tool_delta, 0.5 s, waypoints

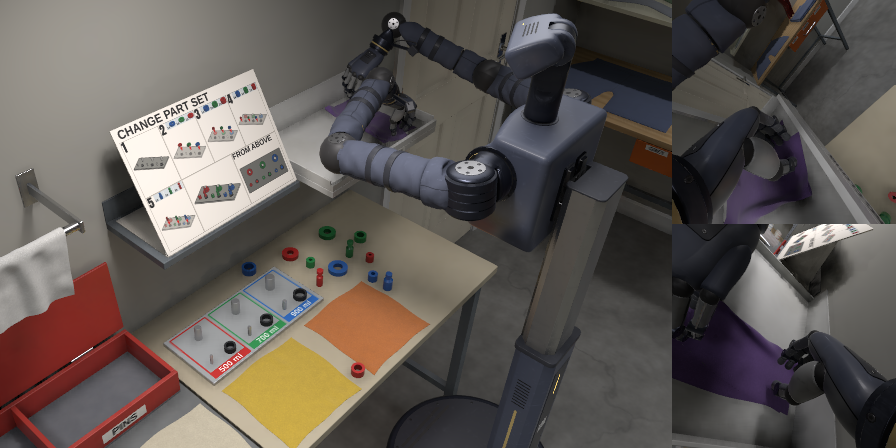R 117 991 1885, -8 99 9, -74 0 -68, 27, tips 15 26 124, 21 68 126, 4 68 125, -13 68 121, -28 70 109. L 225 1025 1758, -7 99 15, -75 4 -66, 27, tips 15 -26 125, 21 -68 125, 4 -68 126, -13 -68 122, -27 -70 109. Base. Camera 1431, 3 62 79, 100 -4 0

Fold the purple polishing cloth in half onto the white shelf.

R501500498500500500500t500500500m500500500l500499500 L504499503500500500499t500500500i500500500m499500500r500501500l500500500 B500500500
